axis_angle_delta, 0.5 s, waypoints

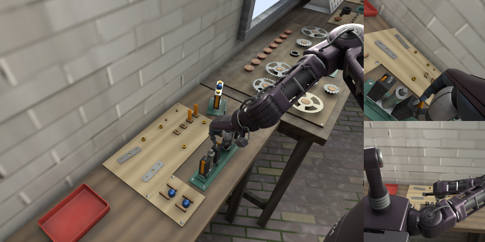R 436 -176 967, 1 -2 -100, 100 -1 1, 5, tips 12 27 105, 13 52 105, 6 38 54, -9 35 48, -18 35 44. Base. Camera 223 276 1536, 44 -56 -70, -79 -62 1

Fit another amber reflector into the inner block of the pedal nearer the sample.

position: 0.0 0.0 0.0; gripper: 1.2; thumb: 0.0 -0.5 0.0; index: 0.0 0.5 0.0; middle: 0.0 -0.1 0.5; ring: 0.0 -0.1 0.5; little: 0.0 -0.2 0.4
base: 0.0 0.0 0.0
